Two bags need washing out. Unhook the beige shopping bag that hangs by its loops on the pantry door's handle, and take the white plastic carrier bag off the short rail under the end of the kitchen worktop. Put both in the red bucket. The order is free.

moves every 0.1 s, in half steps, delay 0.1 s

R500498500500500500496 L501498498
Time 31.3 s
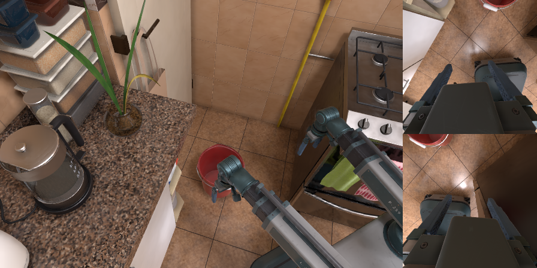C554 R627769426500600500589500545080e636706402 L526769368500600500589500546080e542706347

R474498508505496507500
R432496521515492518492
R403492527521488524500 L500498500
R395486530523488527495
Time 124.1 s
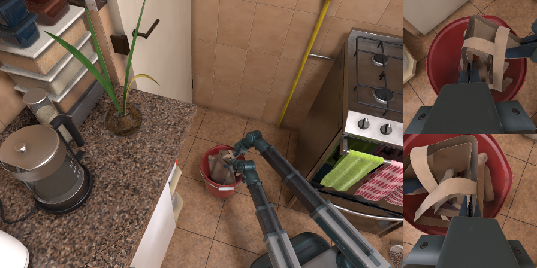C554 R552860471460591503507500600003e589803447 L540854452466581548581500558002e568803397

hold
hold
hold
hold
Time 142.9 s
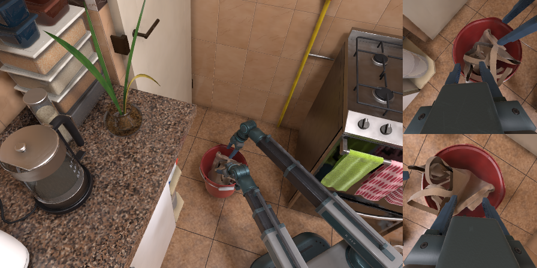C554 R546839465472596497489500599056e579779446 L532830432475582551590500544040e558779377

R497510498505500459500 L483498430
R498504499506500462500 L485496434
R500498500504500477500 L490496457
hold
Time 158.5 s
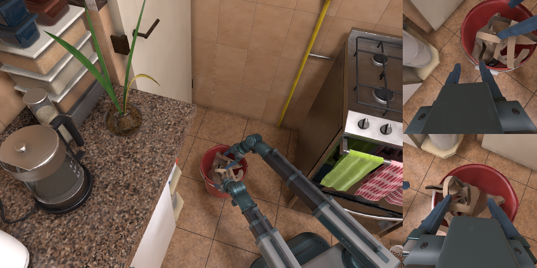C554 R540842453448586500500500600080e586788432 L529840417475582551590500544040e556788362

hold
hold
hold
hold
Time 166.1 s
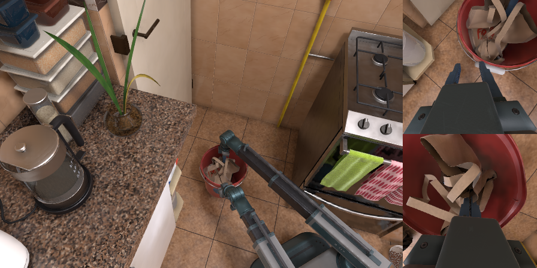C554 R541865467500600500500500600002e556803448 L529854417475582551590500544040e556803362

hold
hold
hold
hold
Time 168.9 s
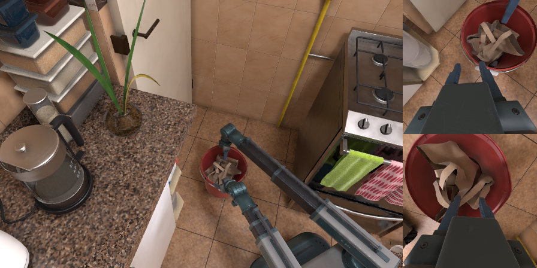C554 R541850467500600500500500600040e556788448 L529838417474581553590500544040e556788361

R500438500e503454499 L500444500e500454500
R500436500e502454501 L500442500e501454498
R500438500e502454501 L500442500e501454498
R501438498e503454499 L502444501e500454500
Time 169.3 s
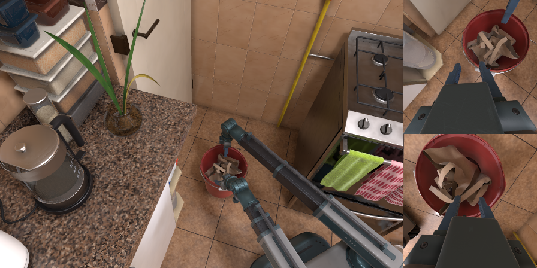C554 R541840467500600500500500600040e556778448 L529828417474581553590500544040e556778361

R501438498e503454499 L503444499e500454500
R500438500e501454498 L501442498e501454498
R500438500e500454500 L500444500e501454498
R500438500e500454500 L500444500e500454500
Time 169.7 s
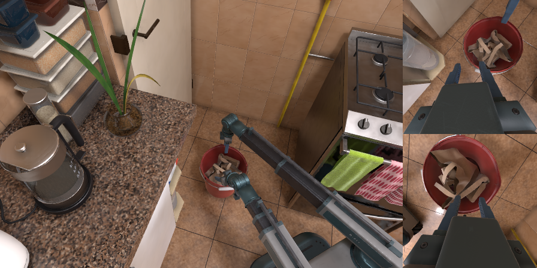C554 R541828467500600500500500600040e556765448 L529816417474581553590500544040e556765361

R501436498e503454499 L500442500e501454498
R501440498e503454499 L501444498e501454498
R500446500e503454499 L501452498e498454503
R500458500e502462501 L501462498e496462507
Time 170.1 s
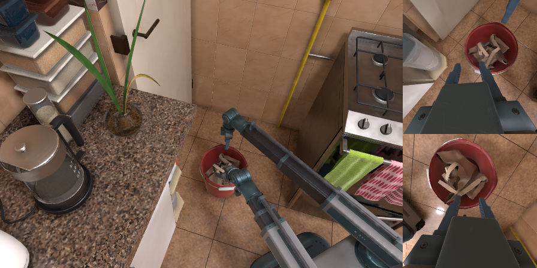C554 R541820467500600500500500600040e556758448 L529808417475581552590500544040e556758361

R500474500e502478501 L500476500e498478503
hold
hold
hold
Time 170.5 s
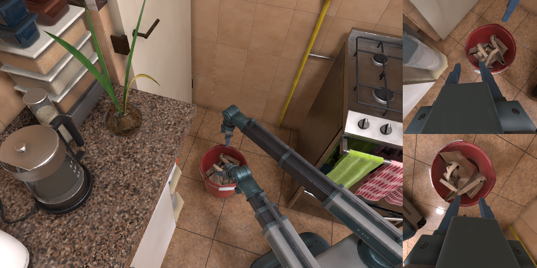C554 R541815467500600500500500600040e556752448 L529804417475582551590500544040e556752362

hold
hold
hold
hold
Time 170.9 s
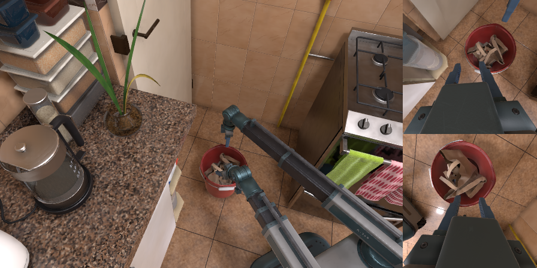C554 R541815467500600500500500600040e556753448 L529804417475582551590500544040e556753362

hold
hold
hold
hold
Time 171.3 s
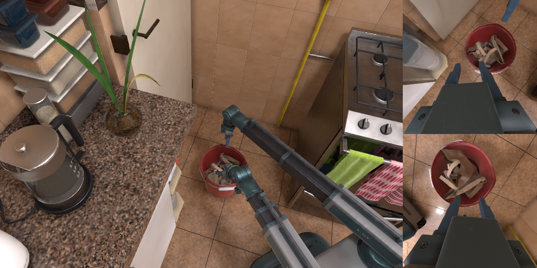C554 R541815467500600500500500600040e556752448 L529804417475582551590500544040e556753362

hold
hold
hold
hold
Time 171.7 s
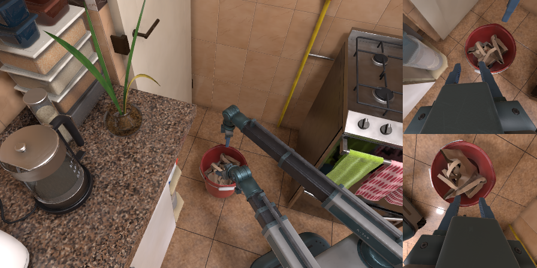C554 R541815467500600500500500600040e556752448 L529804417475582551590500544040e556752362

hold
hold
hold
hold
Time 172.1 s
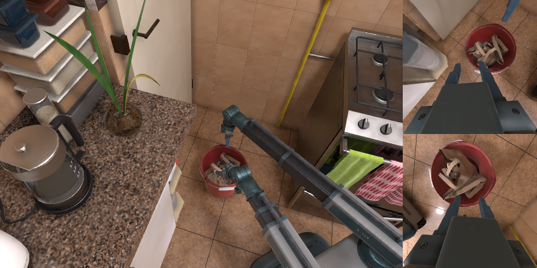C554 R541815467500600500500500600040e556752448 L529804417475582551590500544040e556752362

hold
hold
hold
hold
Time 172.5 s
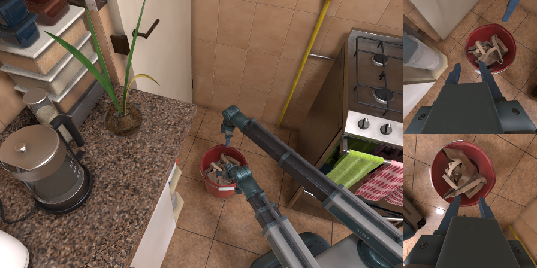C554 R541815467500600500500500600040e556752448 L529804417475582551590500544040e556752362

hold
hold
hold
hold
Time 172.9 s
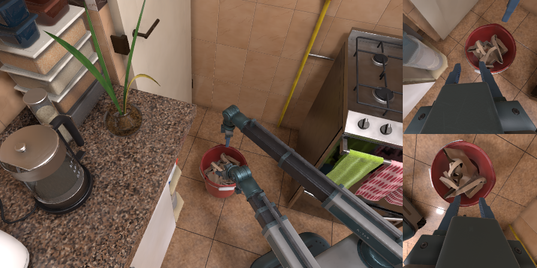C554 R541815467500600500500500600040e556752448 L529804417475582551590500544040e556752362

hold
hold
hold
hold
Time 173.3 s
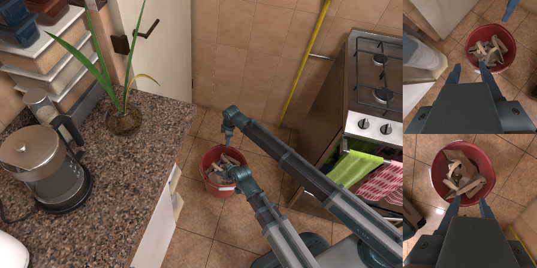C554 R541815467500600500500500600040e556752448 L529804417475582551590500544040e556752362

hold
hold
hold
hold
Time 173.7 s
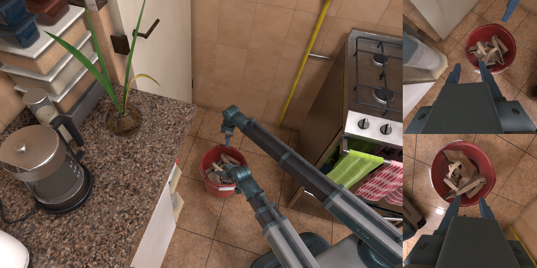C554 R541815467500600500500500600040e556752448 L529804417475582551590500544040e556752362

hold
hold
hold
hold
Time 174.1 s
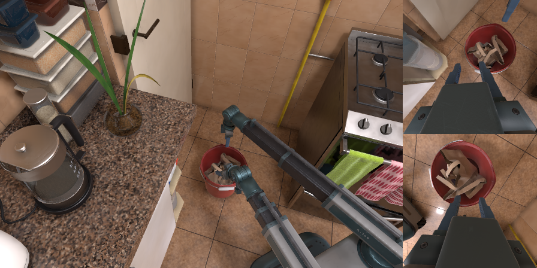C554 R541815467500600500500500600040e556752448 L529804417475582551590500544040e556752362

hold
hold
hold
hold
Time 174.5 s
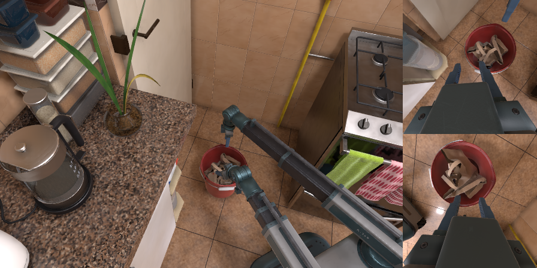C554 R541815467500600500500500600040e556752448 L529804417475582551590500544040e556752362

hold
hold
hold
hold
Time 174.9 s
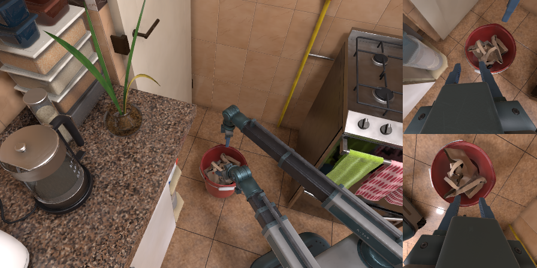C554 R541815467500600500500500600040e556752448 L529804417475582551590500544040e556752362

hold
hold
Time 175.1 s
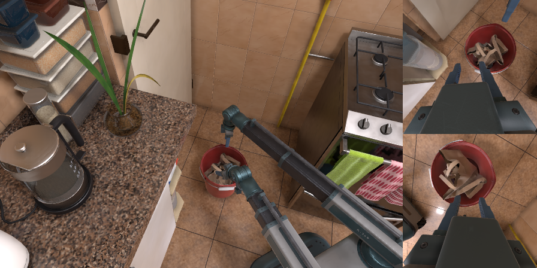C554 R541815467500600500500500600040e556752448 L529804417475582551590500544040e556752362

hold
hold
hold
hold
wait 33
done
